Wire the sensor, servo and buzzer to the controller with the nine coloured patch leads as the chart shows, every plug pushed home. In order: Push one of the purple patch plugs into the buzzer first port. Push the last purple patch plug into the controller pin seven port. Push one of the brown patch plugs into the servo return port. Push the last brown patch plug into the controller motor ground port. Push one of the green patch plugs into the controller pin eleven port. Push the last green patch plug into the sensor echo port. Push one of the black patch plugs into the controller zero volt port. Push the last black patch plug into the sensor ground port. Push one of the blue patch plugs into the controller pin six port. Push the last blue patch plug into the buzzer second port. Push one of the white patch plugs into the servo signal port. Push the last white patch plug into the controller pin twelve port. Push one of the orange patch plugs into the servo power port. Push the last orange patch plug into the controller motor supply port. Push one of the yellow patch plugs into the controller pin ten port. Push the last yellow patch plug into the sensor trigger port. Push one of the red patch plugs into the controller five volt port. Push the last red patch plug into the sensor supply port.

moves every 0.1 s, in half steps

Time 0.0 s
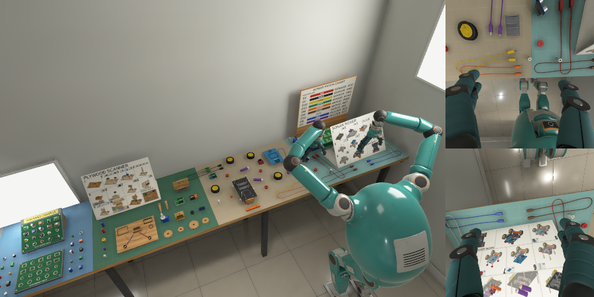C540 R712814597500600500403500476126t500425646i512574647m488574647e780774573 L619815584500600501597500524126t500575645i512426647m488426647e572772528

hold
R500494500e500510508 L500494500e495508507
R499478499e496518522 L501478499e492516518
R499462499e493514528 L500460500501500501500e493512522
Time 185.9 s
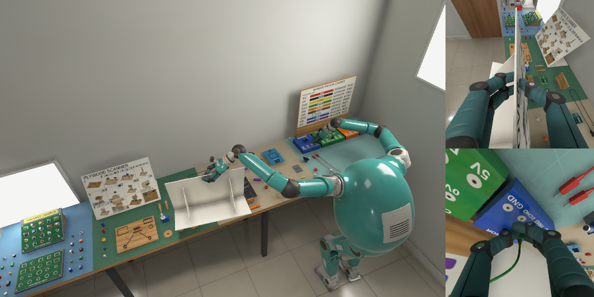C540 R645850661456586527465511407000t500492643i512496641m488511647e742813628 L456769510421560489486500599000t500505645i512489645m488494645e558760475

R500510500t500524487m500466479
R500508500
R501508499
R501510499
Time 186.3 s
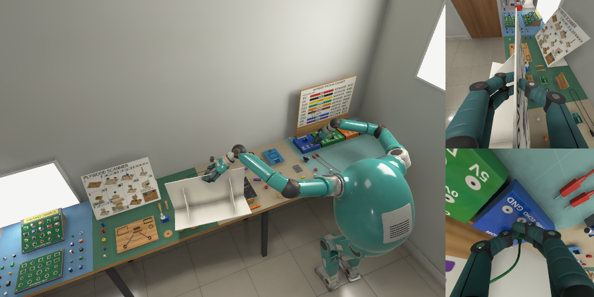C540 R645851661457586527465512407000t500492644i512496641m488511647e741813628 L456769510421560489486500599000t500505645i512489645m488494645e558760475

hold
hold
R501502501
R501492501
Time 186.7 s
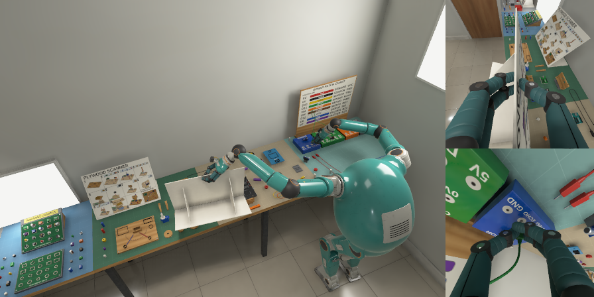C540 R645851661457586527465512407000t500492644i512496641m488511647e741813628 L456769510421560489486500599000t500505645i512489645m488494645e558760475

R500484500
R500480500
R501486499
hold
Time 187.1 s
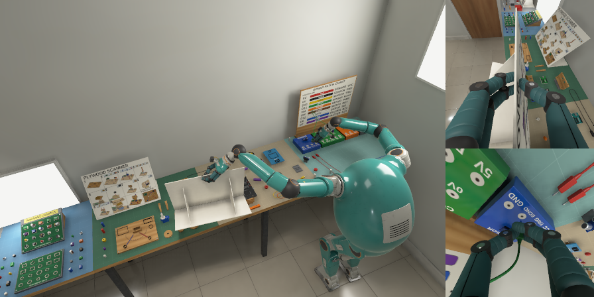C540 R645848661457586527465512407000t500492644i512496641m488511647e741812628 L456769510421560489486500599000t500505645i512489645m488494645e558760475

hold
hold
R501506501
R503512500499500501500
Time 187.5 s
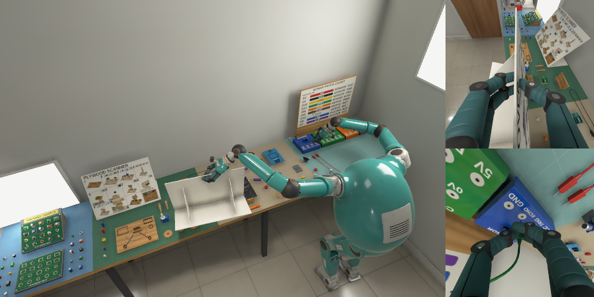C540 R645849661457586527465511407000t500492644i512496641m488511647e741812628 L456769510421560489486500599000t500505645i512489645m488494645e558760475

R504516499
R501514499m500466478
R501512499501500501500
R500510500
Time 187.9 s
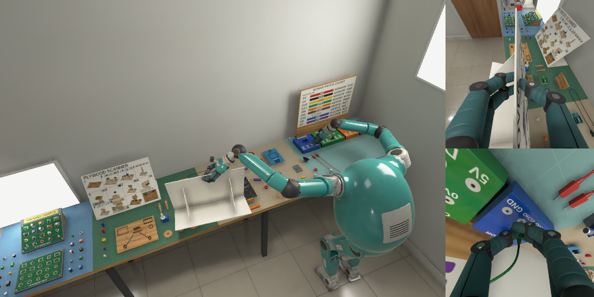C540 R645851661456586527465511407000t500492644i512496641m488511646e742814628 L455769510421560489486500599000t500505645i512489645m488494645e558760475

R501508501
hold
R500506500
hold
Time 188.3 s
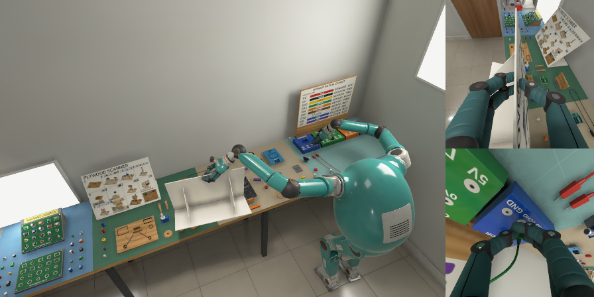C540 R645852661456585527465511407000t500491644i512495641m488510646e742814628 L456769510421560489486500599000t500505645i512489645m488494645e558760475

hold
hold
R503512500
R501520501
R501526501
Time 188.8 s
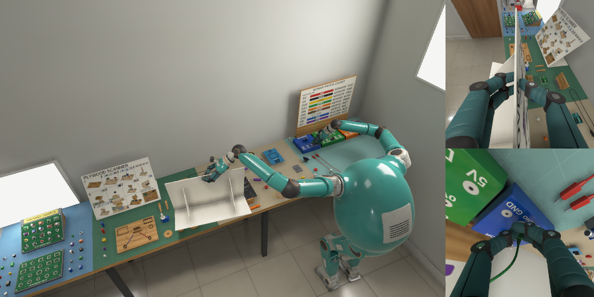C540 R645853661455585527465511407000t500491644i512495641m488510646e743815628 L456769510421560489486500599000t500505645i512489645m488494645e558760475

R501528501
R501534501
R503538503
R503538503t500529481m500473487
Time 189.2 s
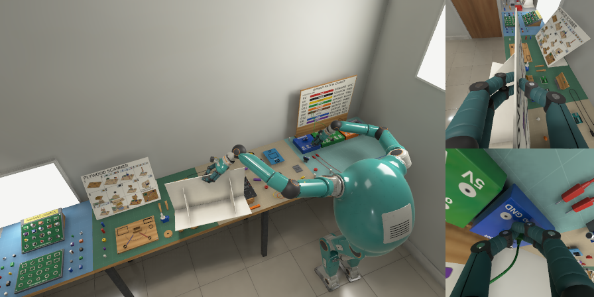C540 R645855661455585528465512407000t500492644i512495641m488510646e743816627 L456769510421560489486500599000t500505645i512489645m488494645e558760475

hold
Li500522489m500527483
hold
hold
